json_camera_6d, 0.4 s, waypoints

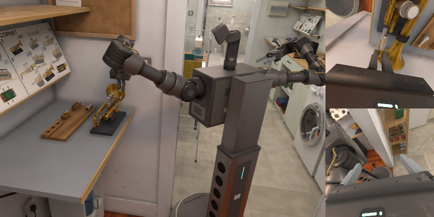R 648 -308 1644, -89 46 9, -3 -26 97, 110. L -236 -118 1454, -2 77 64, -99 -12 11, 12. Base. Camera 699, 5 -90 -43
{"right": {"position": [0.648, -0.308, 1.644], "rotation": [-0.463, -0.852, -0.243, -0.034, -0.257, 0.966], "gripper": 0.110}, "left": {"position": [-0.236, -0.118, 1.454], "rotation": [-0.161, 0.633, -0.758, -0.987, -0.118, 0.111], "gripper": 0.012}, "base": [0.000, 0.000, 0.000]}

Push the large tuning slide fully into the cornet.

{"right": {"position": [0.647, -0.308, 1.644], "rotation": [-0.464, -0.852, -0.242, -0.034, -0.256, 0.966], "gripper": 0.110}, "left": {"position": [-0.241, -0.069, 1.478], "rotation": [-0.157, 0.634, -0.757, -0.988, -0.105, 0.117], "gripper": 0.001}, "base": [0.000, 0.000, 0.000]}
